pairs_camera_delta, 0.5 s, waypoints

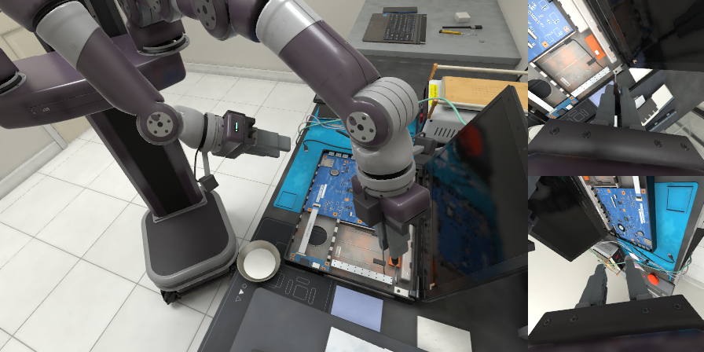R 29 -57 536, 89 13 43, -45 21 87, 32. L 202 107 426, 32 80 51, 37 39 -84, 11. Camera 1291, -10 -68 -73

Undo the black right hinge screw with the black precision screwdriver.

R: position x=+0 y=+0 z=+0 | L: position x=+2 y=+4 z=+2 rotation rx=+14.2 ry=+36.8 rz=+23.3 grip=-11
